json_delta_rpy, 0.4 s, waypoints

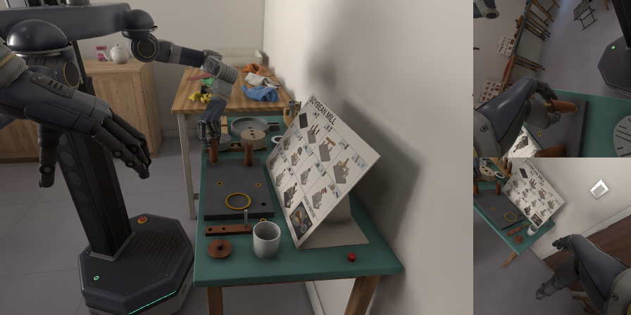R 440 -510 1094, 0 0 -100, 82 57 0, 96, tips 15 -12 123, 21 106 124, 4 106 125, -13 107 122, -28 104 102. L 400 46 852, 24 -13 -96, 44 90 -1, 23, tips 15 -28 124, 24 -66 125, 6 -66 125, -10 -42 56, -22 -41 51. Base. Camera 707 -766 1301, -23 83 -51, 97 26 -1

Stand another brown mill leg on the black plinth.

{"right": {"position": {"x": -0.3, "y": 0.0, "z": 0.1}, "rotation": {"roll": -0.1, "pitch": 0.0, "yaw": 0.0}}, "left": {"position": {"x": -0.3, "y": 0.5, "z": -4.6}, "rotation": {"roll": 0.0, "pitch": -0.2, "yaw": 0.0}, "grip": 0.09, "thumb": {"thumb_x": 1.3, "thumb_y": -14.3, "thumb_z": -4.3}, "index": {"index_x": -1.3, "index_y": 7.7, "index_z": -1.9}, "middle": {"middle_x": -0.2, "middle_y": 7.3, "middle_z": -2.5}, "ring": {"ring_x": -0.1, "ring_y": 0.2, "ring_z": 0.1}, "little": {"little_x": 0.7, "little_y": 0.8, "little_z": 0.4}}, "base": {"forward": 0.0, "left": -0.1, "turn_left": 0.0}}
